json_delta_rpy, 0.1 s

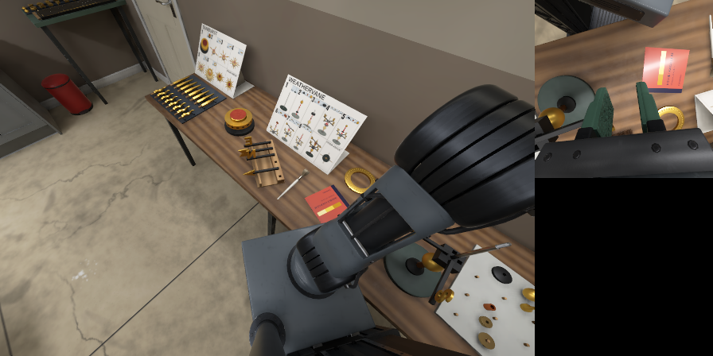R 127 -248 272, -2 40 -92, 88 44 17, 32. Base. Camera 7 151 786, 52 -12 -84, -22 -98 0

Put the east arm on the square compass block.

{"arm": {"position": {"x": 24.9, "y": 10.5, "z": -4.8}, "rotation": {"roll": 2.9, "pitch": 2.0, "yaw": -0.5}}}
